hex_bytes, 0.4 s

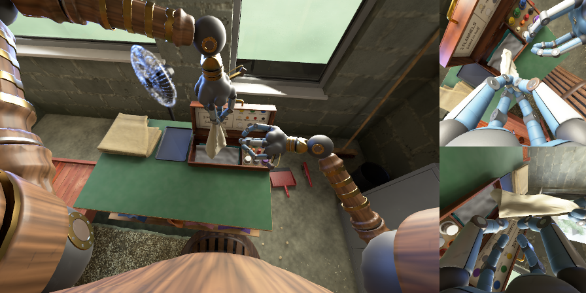R 113 618 421, -81 44 39, 3 -64 77, 34, tips 0 -27 179, 27 0 178, 0 27 179, -27 0 179. L -7 486 438, 7 100 -1, 98 -7 -19, 0, tips 0 10 180, 13 4 182, -1 -7 183, -14 -3 182. Camera 1708, 0 85 53, 100 0 0

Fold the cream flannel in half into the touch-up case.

800800800800800800D2C8008008008008008008008008008008008007FD7EB7F9800800800FFF800800800800800800800800800800800800
